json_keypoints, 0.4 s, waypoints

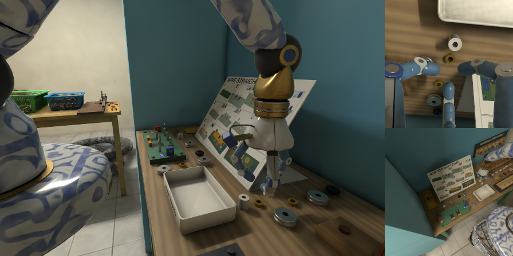R 532 -93 55, 1 -1 -100, 43 90 0, 30, tips 0 -23 132, 20 11 133, -20 11 132. Base. Camera 281 -360 280, 32 90 -29, 94 -33 1
{"arm": {"points": [530.5, -92.7, 174.9, 520.9, -115.9, 54.9, 542.2, -70.9, 54.9], "thumb": [0.0, -22.6, 132.3], "index": [19.8, 11.5, 132.6], "middle": [-20.2, 11.4, 132.2]}, "base": [0.0, 0.0, 0.000]}

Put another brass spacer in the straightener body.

{"arm": {"points": [530.9, -91.7, 116.6, 521.5, -113.9, -3.6, 542.9, -68.8, -3.2], "thumb": [0.0, -22.8, 132.3], "index": [20.4, 11.3, 132.5], "middle": [-19.4, 11.0, 132.2]}, "base": [0.1, -0.1, 0.000]}
